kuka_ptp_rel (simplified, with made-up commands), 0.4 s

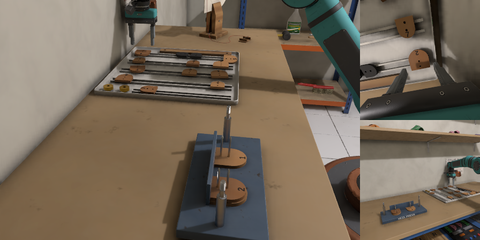R joints 16 35 61 0 84 71, 961 -257 856, 0 0 -100, 100 5 0, 67. Camera 589 958 1213, 16 -86 -48, -98 -18 1

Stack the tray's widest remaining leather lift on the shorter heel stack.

PTP_REL {A1 0.01, A2 -0.14, A3 1.32, A4 0.02, A5 -1.13, A6 0.24}
